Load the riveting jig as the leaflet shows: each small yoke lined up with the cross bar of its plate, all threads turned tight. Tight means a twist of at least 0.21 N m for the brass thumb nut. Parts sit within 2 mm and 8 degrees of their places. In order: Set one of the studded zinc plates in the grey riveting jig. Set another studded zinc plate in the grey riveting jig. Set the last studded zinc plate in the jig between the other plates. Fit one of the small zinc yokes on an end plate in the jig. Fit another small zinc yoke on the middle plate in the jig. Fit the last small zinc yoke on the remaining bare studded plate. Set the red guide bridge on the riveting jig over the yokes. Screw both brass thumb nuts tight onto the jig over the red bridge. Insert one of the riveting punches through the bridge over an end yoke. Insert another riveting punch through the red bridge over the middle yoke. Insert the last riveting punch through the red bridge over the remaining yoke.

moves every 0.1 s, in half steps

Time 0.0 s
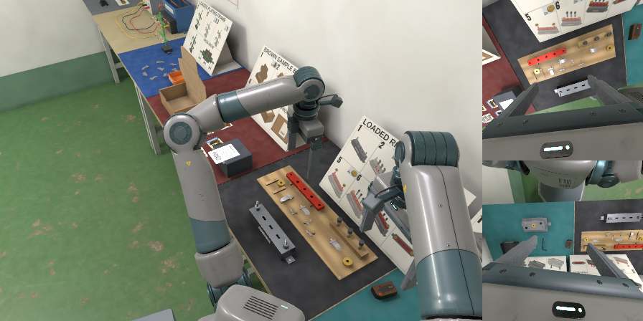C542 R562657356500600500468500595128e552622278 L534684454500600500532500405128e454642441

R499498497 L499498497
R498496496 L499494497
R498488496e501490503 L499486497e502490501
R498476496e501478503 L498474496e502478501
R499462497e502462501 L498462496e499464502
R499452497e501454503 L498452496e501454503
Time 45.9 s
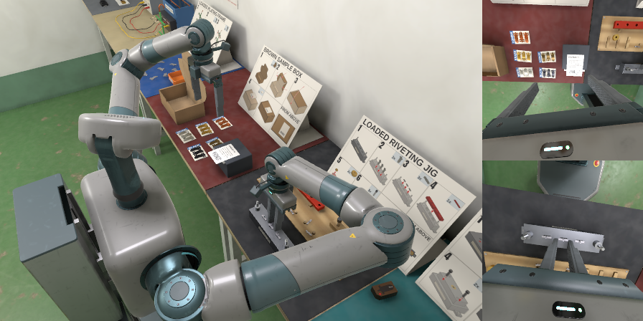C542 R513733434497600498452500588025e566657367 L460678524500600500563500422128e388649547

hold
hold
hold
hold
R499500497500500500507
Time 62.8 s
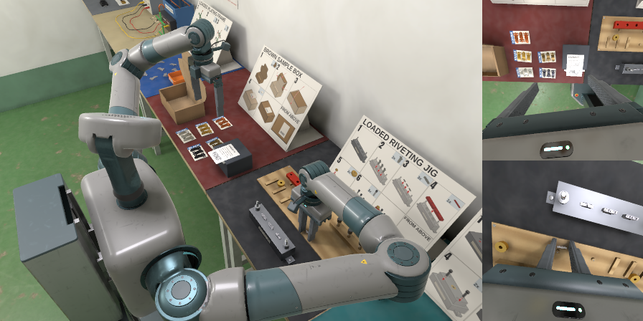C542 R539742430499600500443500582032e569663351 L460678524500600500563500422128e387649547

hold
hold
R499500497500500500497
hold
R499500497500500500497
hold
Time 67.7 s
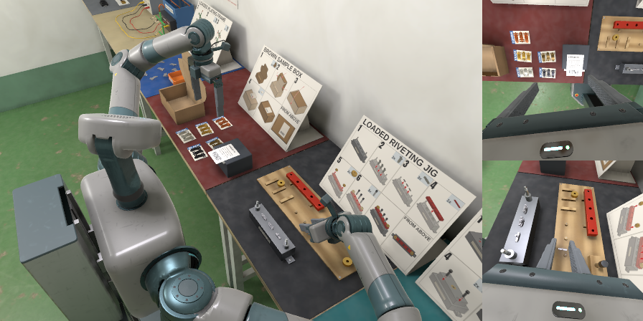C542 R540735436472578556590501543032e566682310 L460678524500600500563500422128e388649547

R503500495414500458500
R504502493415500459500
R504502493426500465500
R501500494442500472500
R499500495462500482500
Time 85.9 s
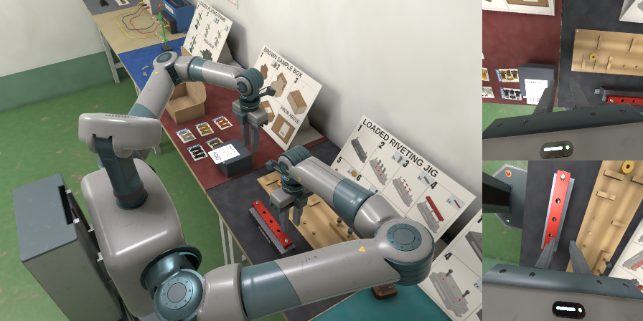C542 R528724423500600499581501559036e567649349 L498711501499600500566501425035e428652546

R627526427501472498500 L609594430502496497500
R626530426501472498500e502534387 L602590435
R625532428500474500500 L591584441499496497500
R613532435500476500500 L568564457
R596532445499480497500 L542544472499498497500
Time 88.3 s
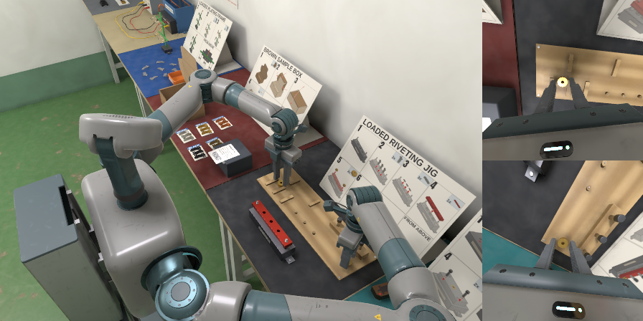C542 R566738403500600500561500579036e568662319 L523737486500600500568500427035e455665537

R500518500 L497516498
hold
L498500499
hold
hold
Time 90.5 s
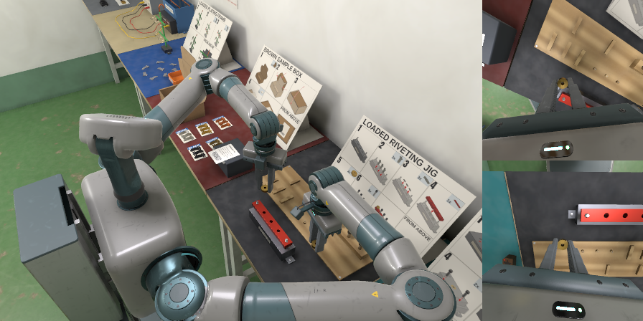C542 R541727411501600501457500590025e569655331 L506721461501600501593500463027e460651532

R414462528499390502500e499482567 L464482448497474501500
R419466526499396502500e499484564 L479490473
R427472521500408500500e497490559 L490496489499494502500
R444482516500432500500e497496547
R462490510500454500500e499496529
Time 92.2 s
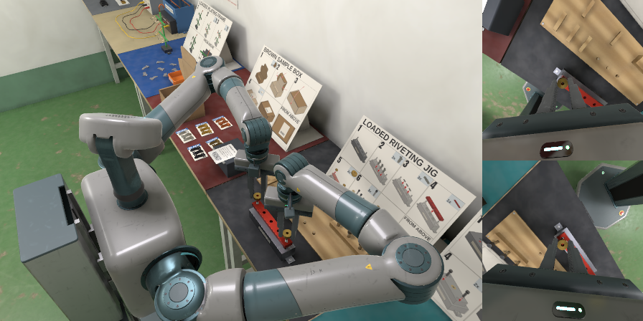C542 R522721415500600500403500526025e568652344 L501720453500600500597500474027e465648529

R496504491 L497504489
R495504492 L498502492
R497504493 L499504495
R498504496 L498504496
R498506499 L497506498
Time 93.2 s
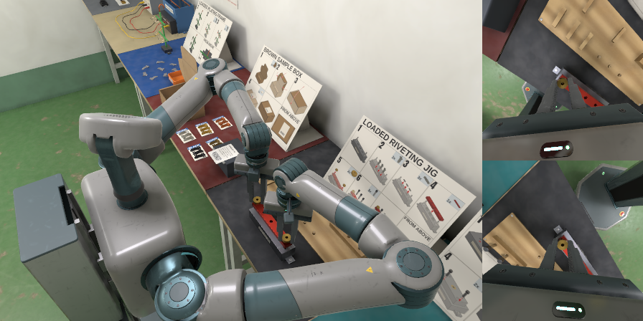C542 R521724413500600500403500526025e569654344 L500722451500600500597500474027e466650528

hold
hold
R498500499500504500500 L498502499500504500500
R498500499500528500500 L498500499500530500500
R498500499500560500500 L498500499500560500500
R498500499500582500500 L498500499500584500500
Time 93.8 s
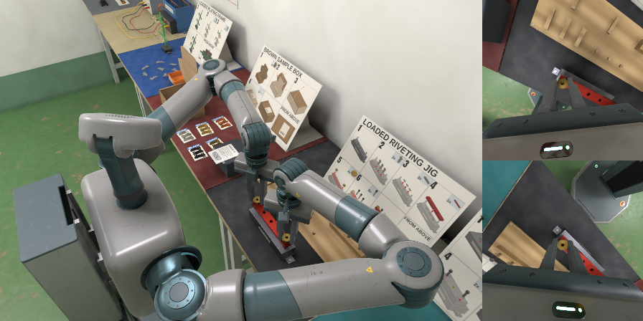C542 R521724413500600500412500547025e569654344 L500722451500600500588500453027e466651528

R498500499500592500500 L498500499500592500500
R498500499500594500500 L498500499500594500500
R498500499500594500500 L498500499500594500500
R498500499500594500500 L498500499500596500500
R498500499500594500500 L498500499500596500500
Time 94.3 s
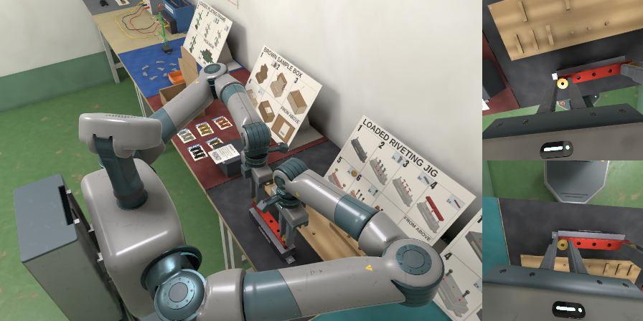C542 R521724413500600500466500594025e568652344 L500722451500600500534500406027e467655529

R498500499500594500500 L499500497500594500500
R498500499500594500500 L499500497500594500500
R498500499500594500500 L499500497500594500500
R498500499500594500500 L499500497500594500500
R498500499500594500500 L499500497500594500500
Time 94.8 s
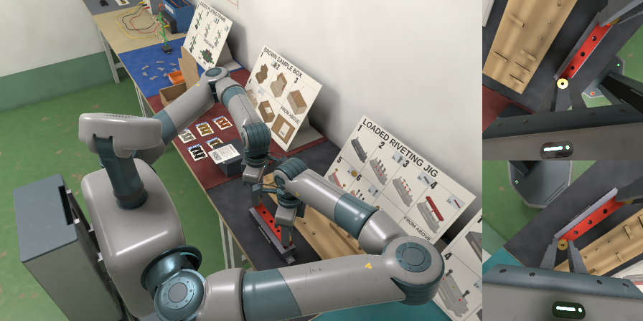C542 R521724413500600500538500593025e568650344 L500722451500600500462500407027e467659529

R498500499500592500500 L499500497500594500500
R498500499502592501500 L499500497500594500500
R498500499502594501500 L499500497500594500500
R498500499500594500500 L499500497500594500500
R498500499500594500500 L499498497500594500500
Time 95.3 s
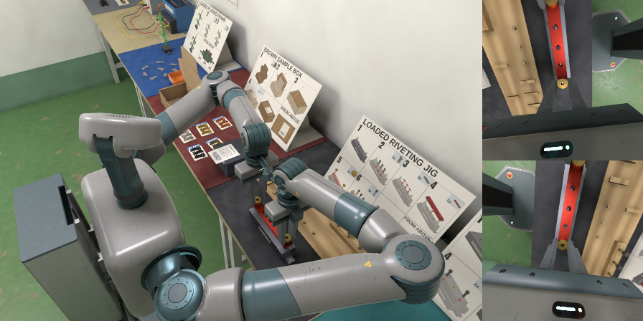C542 R521724413500600500590500544025e568649344 L500722451500600500410500456027e468662529

R498500499500594500500 L499500497500594500500
R498500499500594500500 L499500497500594500500
R498500499500594500500 L499500497498594499500
R498500499500594500500 L499500497498594499500
R498500499500594500500 L499500497500594500500
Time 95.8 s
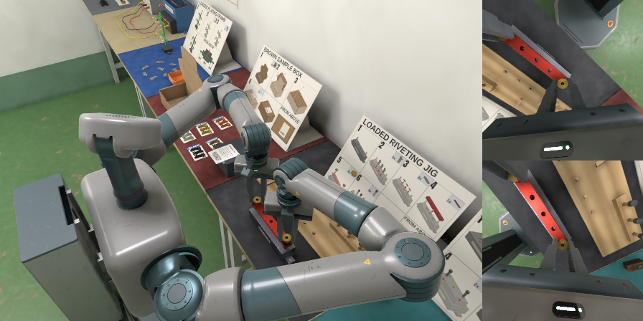C542 R521724413500600500596500472025e567647343 L500723451500600500404500528027e469665528

R498500499500594500500 L498500496500594500500
R498500499500594500500 L498500496500594500500
R498502499500594500500 L498500496500594500500
R498500499500592500500 L498500496500594500500
R498500499500592500500 L498500496500594500500
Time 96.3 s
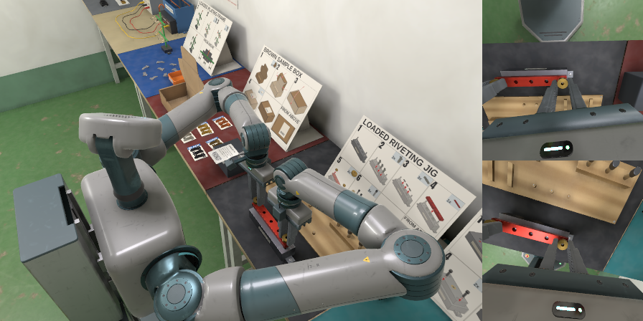C542 R521724413500600500553500415025e567645343 L500723451501600501447500585027e469668528

R498500499500594500500 L498500496499594502500
R498500499500594500500 L497500498499594502500
R498500499500594500500 L497500498500594500500
R498500499500594500500 L497500498500594500500
R498500499500594500500 L497500498500594500500
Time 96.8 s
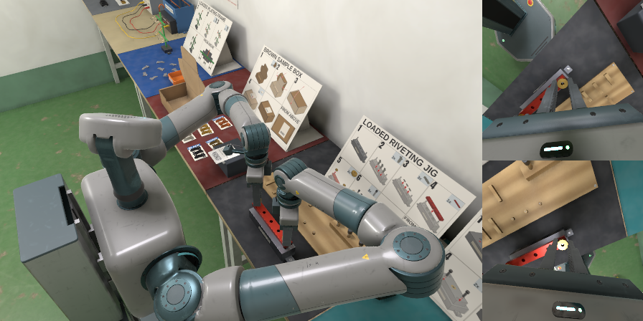C542 R521724413500600500483500401025e566642343 L500723451501600500518500598027e469671528

R498500499500582500500 L498500499502582501500
R498500499500552500500 L498500499502552501500
hold
hold
L498500499500500500500
hold
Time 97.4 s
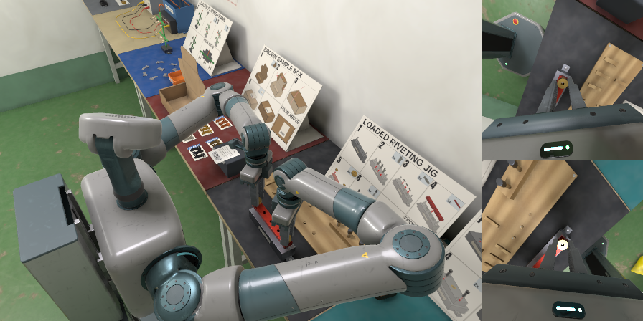C542 R521724413500600500454500411025e566641343 L500723451500600500546500589027e470673528

R498500499500482500510 L498500499500482500510e498480503
R498500499500438500509e503508499 L498500499500438500508e492460505
R498500499500396500500 L498500499500396500500
R498498499500370500500 L497498498500372500500
R498498499500364500500 L497498498500364500500
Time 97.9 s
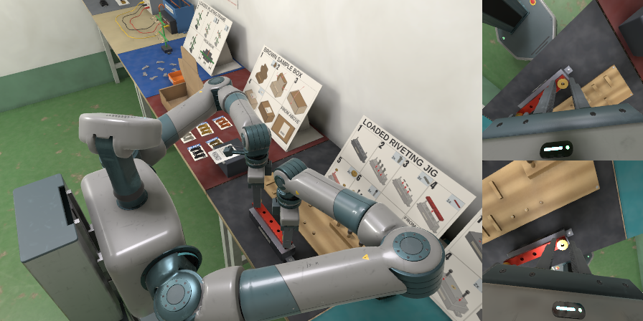C542 R521724413500600500494500400034e567643344 L500723451500600500506500600035e469667528

R500498500500362500500e505524499 L498498499500362500500e496480502
R498500499502362501500 L498500499498362499500
R498498499502362501500 L498500499501362498500
R498498499500364500500e505520499 L498498499501362498500
R497500501501364498500 L500498500500364500500
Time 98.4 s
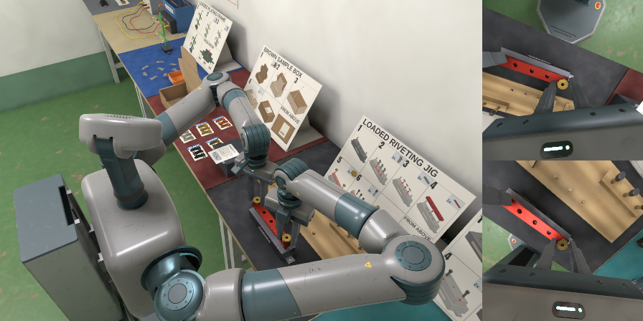C542 R521724413499600500590500457034e568649343 L500723451500600500410500544035e468662528

R497498501501362498500 L498500499500364500500
R498500499500362500500 L498500499498362499500
R498498499500362500500e504522500 L498500499500362500500e495480501
R498498499500364500500 L498500499500362500500
R498498499500362500500 L498498499500362500500
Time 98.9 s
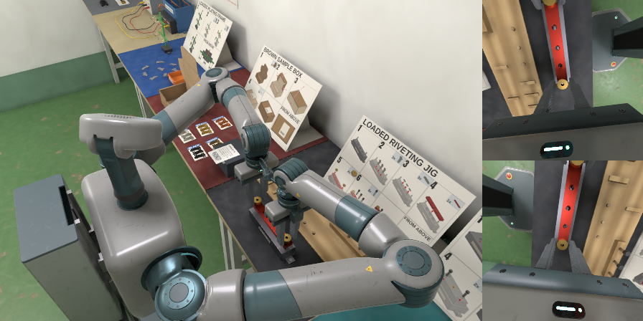C542 R521724413500600500587500549034e569653344 L500723451500600500413500451035e467658529

R498500499500362500500e503524502 L498498499500362500500
R498500499500362500500 L498500499498364499500
R497500501500364500500e503520502 L498500499498364499500
R498498499500364500500 L497500501500362500500
R498498499500362500500e502516501 L498498499500362500500
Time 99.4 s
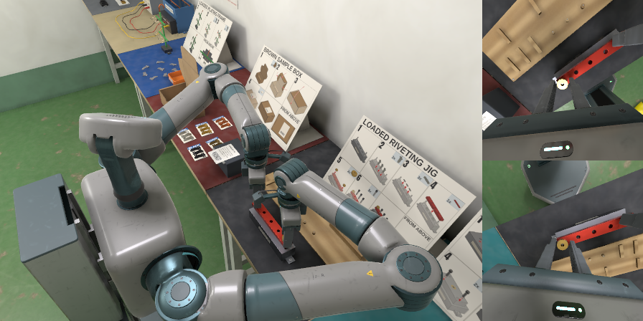C542 R521724414500600500488500599034e569658344 L500724451500600500512500401035e467654528

R498498499500362500500 L498498499500362500500
R498498499500362500500 L498498499498364499500
R498498499501380498500 L498498499498380499500e494480499
R498500499501424498500 L498500499498424499500
R498500499 L498500499500466500500
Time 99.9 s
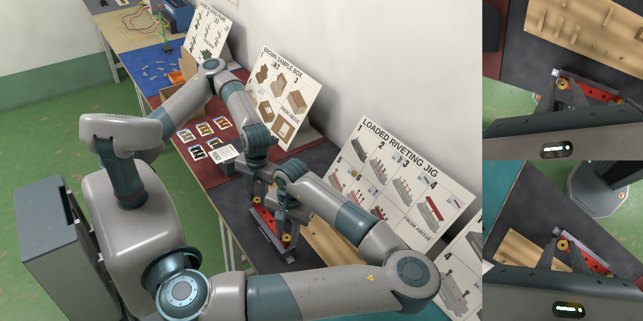C542 R521724413500600500413500549034e570662344 L500724451500600500587500451035e466650528

L498498499
hold
hold
R498498499500548500466e498488499 L498498499500548500466
R498498499500596500500 L498498499500596500500
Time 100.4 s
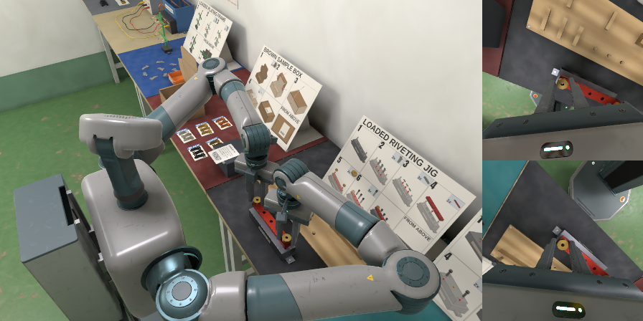C542 R521724413500600500414500552032e570661344 L500724451500600500585500448027e466650528

R498498499500628500500 L498500499500628500500
R498498499500636500500e499484497 L498500499500636500500
R498498499500636500500 L498500499500638500500
R498498499500638500500 L498500499500638500500
R498498499500638500500e499480495 L499500497500638500500
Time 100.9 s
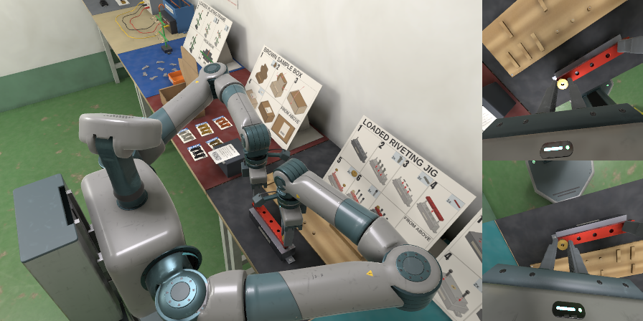C542 R521724413500600500489500599025e569657344 L500724451500600500510500401026e467655529

R498498499500638500500 L499500497500638500500
R498498499500638500500 L499500497500638500500e504518500
R498498499502632501500 L499500497500632500500
R498498499502606501500 L499500497501606498500
R498498499500576500500 L499500497501576498500
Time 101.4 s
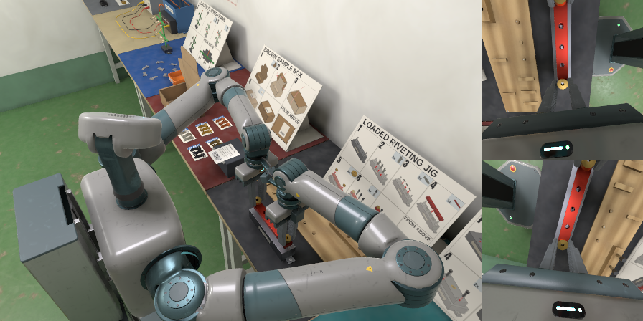C542 R521724413500600500585500553025e569653344 L500724451500600500415500447026e467659529

R498498499500554500500 L499500497500554500500
R498498499500546500500 L499500497500546500500
R498498499500544500500e499494497 L499500497500544500500
R498498499500548500500 L498500499500548500500
R498498499500574500500 L498500499500574500500
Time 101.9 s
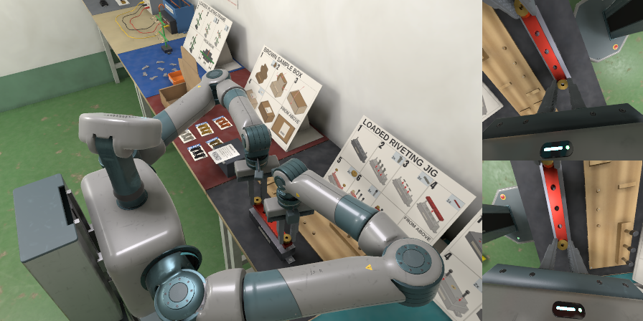C542 R521724413500600500599500516025e568652344 L500724451500600500401500485025e468661529

R498498499500604500500e498484496 L498500499500604500500
R498498499500626500500 L498500499500626500500
R498498499500636500500 L498500499500634500500e501518503
R500498500500638500500 L498500499500638500500
R500498500500638500500e495478497 L498500499500638500500
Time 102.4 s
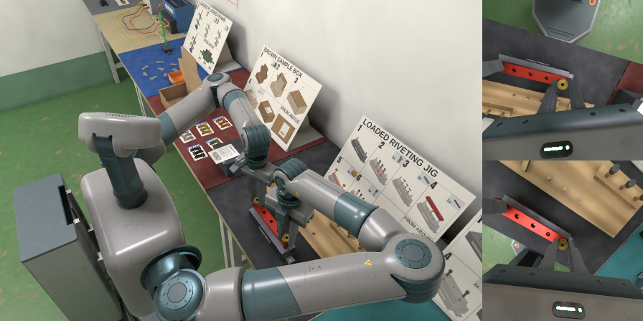C542 R521724413500600500579500439025e568647344 L500724451500600500421500561025e468664529

R500498500500638500500 L498500499500638500500
R500498500500634500500 L498500499500634500500e500514500
R500498500500608500500 L499500497500608500500
R500498500500578500500 L499500497500578500500
R500498500500556500500 L499500497500556500500
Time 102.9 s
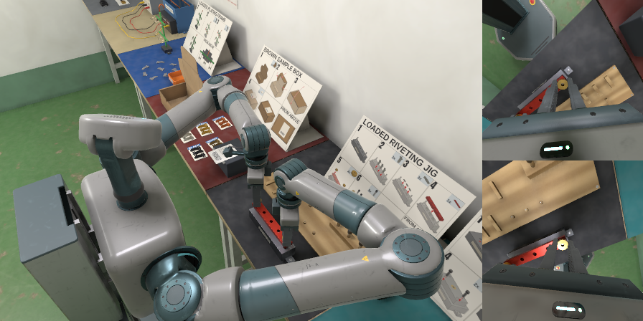C542 R521724413500600500494500400025e567643343 L500724451500600500506500600025e469667528

R500498500500548500500 L499500497500548500500
R498498499500546500500 L499500497500544500500
R498498499500544500500e497490501 L499500497500544500500
R498498499500532500500 L499500497500532500500
hold
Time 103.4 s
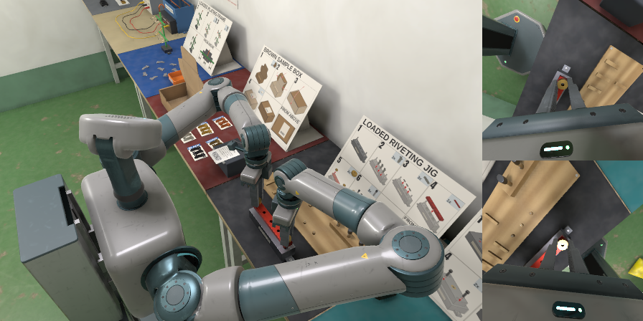C542 R521724413500600500458500409025e566641343 L500724451500600500542500591025e469668528

hold
hold
L498498499500500500500
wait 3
R498498499500492500510 L498498499500492500510e497488501
R498498499500452500509 L499498497500452500509e495460501
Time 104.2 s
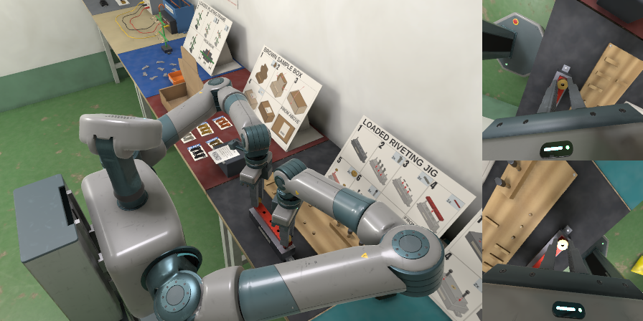C542 R521724413500600500454500411025e566641343 L500724451500600500546500589025e469668529

R498498499500408500500 L499498497500406500500
R498498499500376500500 L499498497501376498500
R498500499500366500500e507526500 L498500499500366500500
R500500500501364498500 L500498500500364500500
R498500499501362498500 L500498500500362500500e496482502
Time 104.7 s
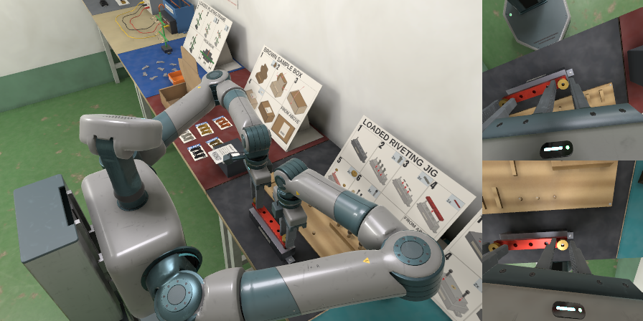C542 R521724414500600500530500404034e567646343 L500724451500600500471500596034e468661529

R498500499500362500500 L498498499500362500500
R498498499500362500500 L497498498501362498500
R498500499500362500500e504522498 L498500499500362500500e497482501
R498498499500364500500 L498498499500364500500
R498498499500368500500 L498498499500366500500
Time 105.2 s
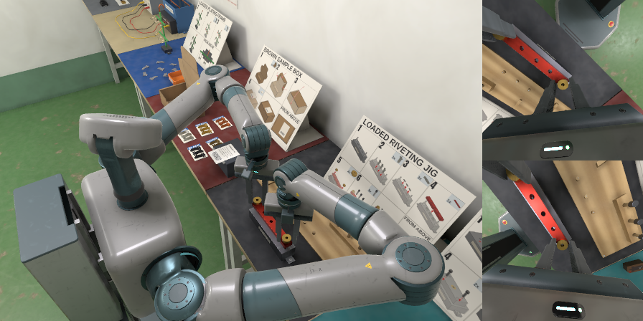C542 R521724413500600500600500491034e568651344 L501724451500600500400500509034e467656528

R498498499500372500500 L497498501500370500500e497498501
R498498499500370500500e505518496 L498498499500370500500
R498500499500366500500 L498498499500368500500
R497498501500364500500 L498498499500364500500
R498498499500364500500 L497500498500364500500
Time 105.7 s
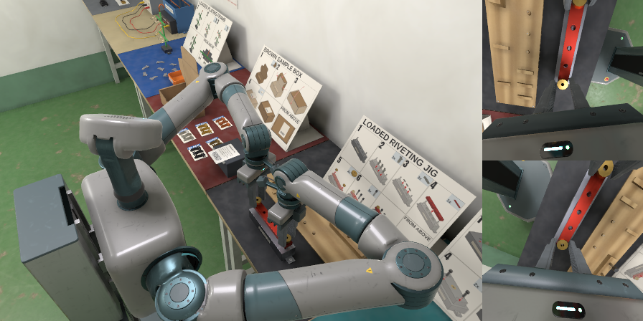C542 R521724414500600500559500581034e569655344 L500724451500600500441500419034e467654528

R498498499500364500500e504518498 L498498499500362500500
R498500499500362500500 L498498499500362500500
R498500499500362500500 L498498499498362499500
R498498499500362500500 L498498499498364499500
R498498499500362500500e503518499 L498498499500364500500
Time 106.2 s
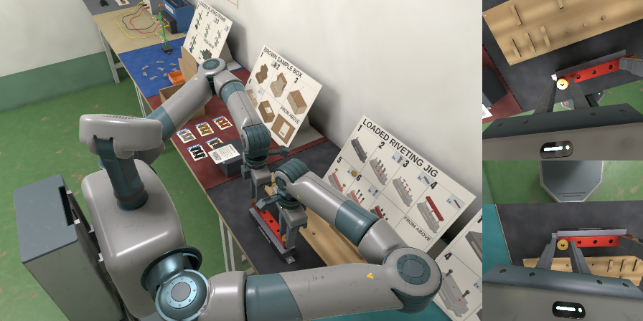C542 R521724413499600500458500591034e570660344 L500724451500600500542500409034e466650528

R498498499501366498500 L498498499500366500500
R498498499501402498500 L498498499500400500500
R498500499500448500500 L498498499
L498498499500482500500
hold
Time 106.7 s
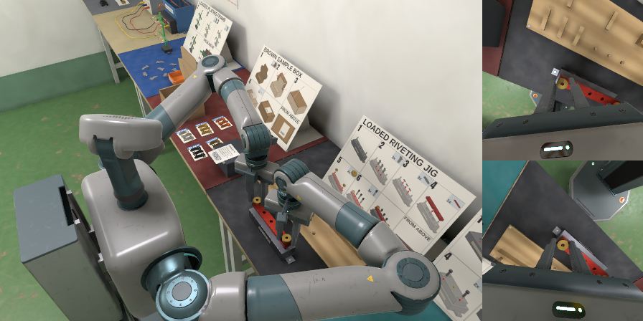C542 R521724413499600500411499546034e570662344 L500724451500600500589500454034e466647527

hold
R498498499500548500466 L498500499500548500466e499502502
R498498499500594500500 L498500499500596500500
R498498499500628500500e497478498 L498500499500628500500
R498498499500636500500 L498500499500636500500
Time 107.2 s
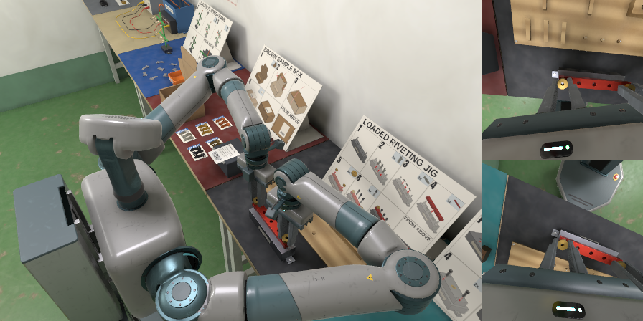C542 R521724414499600500441499580025e570661344 L500724451500600500560500420025e466648527

R498498499498638499500 L498500499500638500500
R498498499500638500500 L499500497500638500500
R498498499500638500500e497484501 L499500497500638500500
R498498499500636500500 L499500497500638500500
R498498499500636500500 L499500497500638500500
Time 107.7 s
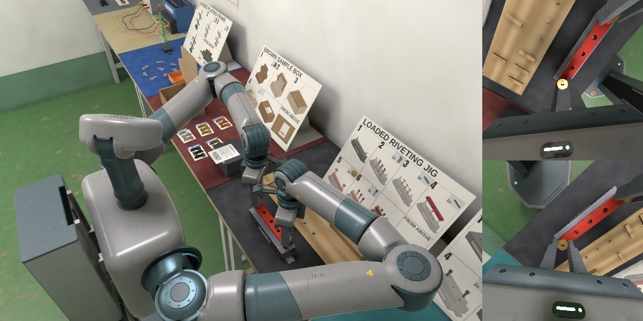C542 R521725413500600500542500591025e569656344 L500724451500600500458500409025e467654528

R498498499500638500500e497480501 L499500497500638500500e502518501
R498498499500638500500 L499500497500638500500
R498498499500638500500 L499500497500638500500
R498498499500638500500e498478496 L499500497500638500500
R498498499500638500500 L499500497500638500500
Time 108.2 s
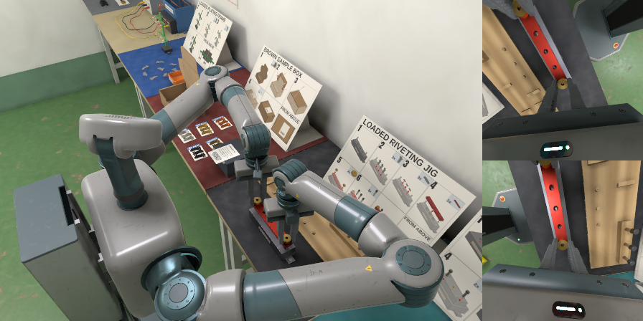C542 R521725413500600500600500507025e568652344 L500724451500600500400500494025e467658529

R498498499500636500500 L498500496500638500500
R498498499500636500500e498480496 L498500496500636500500
R500498500500638500500 L498500496500636500500
R500498500500638500500 L498500496500638500500e503514499
R500498500500638500500 L498500496500638500500
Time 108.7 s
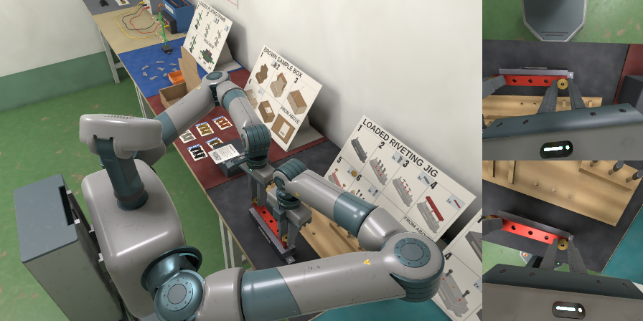C542 R521725413500600500554500416025e567647344 L501724451500600500446500584025e468662529

R500498500500638500500e496480500 L498500496500638500500
R500498500500638500500 L497500498500638500500
R500498500500630500500 L497500498500630500500
R500498500500590500500 L497500498500590500500
L497500498500546500500
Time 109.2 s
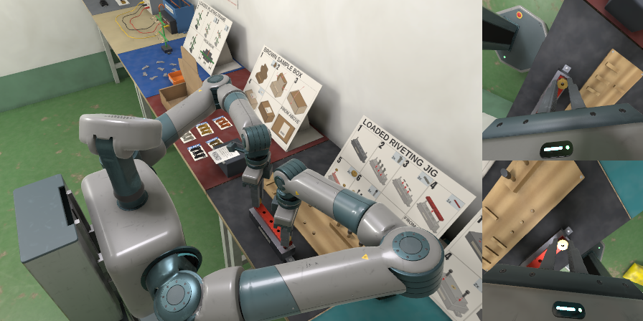C542 R521725413500600500465500406025e566643344 L501724451500600500535500594025e468666529

hold
hold
hold
R498498499500452500510e503504495 L497500498500452500510
R498498499500406500509 L497500498500404500509
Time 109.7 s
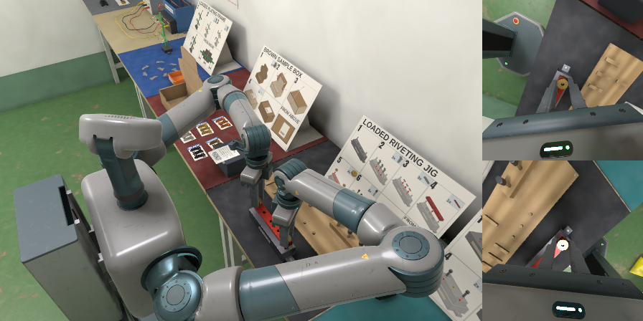C542 R521725414500600500456500410030e566642344 L501724451500600500545500589028e468666529

R498498499500372500500 L498498499501370498500
R498498499500364500500 L498498499501364498500
R498498499502362501500e507524497 L498498499500362500500e496480500
R498500499502362501500 L498498499500362500500
R498498499501362498500 L498498499500362500500
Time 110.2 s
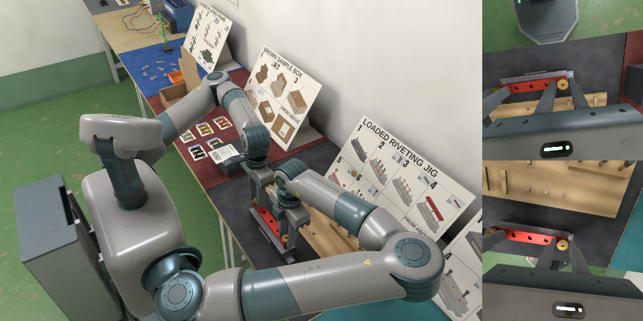C542 R521724414499600500559500419034e567647343 L500724451500600500442500581034e468662529

R498500499501362498500e504522500 L498498499500364500500
R498500499500364500500 L500498500500364500500
R498498499500364500500 L500498500500362500500
R498498499500364500500 L498498499500362500500e496478500
R498498499500362500500e504520500 L498498499500362500500
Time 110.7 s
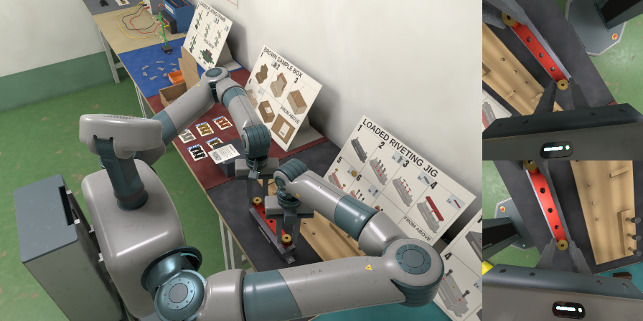C542 R521725414500600500599500512034e568652344 L501724451500600500401500488034e467658528

R498498499500362500500 L498498499500362500500
R498498499500362500500 L498498499500362500500
R498500499500362500500e504520498 L498498499500362500500
R498500499500362500500 L498498499500364500500
R498500499500364500500 L497498498500364500500
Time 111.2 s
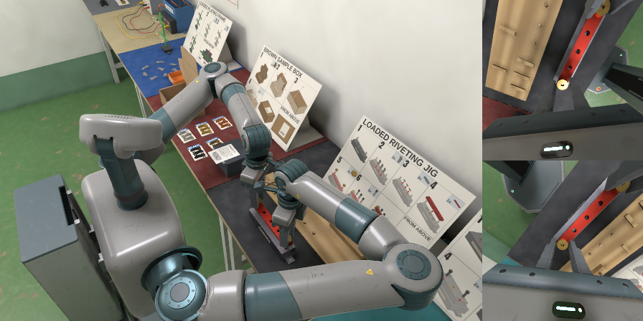C542 R521725413500600500536500593034e569656344 L501724451500600500463500407034e467653528

R497498501500364500500 L498498499501364498500
R498498499500362500500e503516499 L498500499500362500500
R498498499500362500500 L498500499498362499500
R498498499500362500500 L498498499498362499500
R498498499500370500500 L497498501500370500500e495474497
